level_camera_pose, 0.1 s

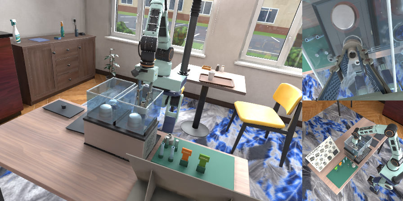R 11 433 865, 1 100 0, -93 0 37, 24. Base. Camera 691, 5 44 90, 99 -11 0
R503608466501600500407500537024 B500500500

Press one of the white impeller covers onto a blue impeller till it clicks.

R503611466501600500407501537000
